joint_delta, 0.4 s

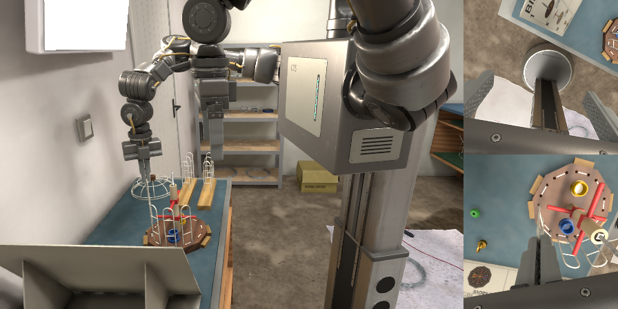R joints 101 23 -116 93 -68 9 57, 552 -202 1070, -1 -1 -100, -98 -22 1, 3. L joints 136 25 -108 131 -63 32 -163, 380 161 1285, 0 0 -100, 0 -100 0, 110. Torso joints 896. Base. Camera 441 682 1451, -17 -92 -34, -98 19 -1

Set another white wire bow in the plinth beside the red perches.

R447485505472518459568497 L500502500501500500500500 B500500500
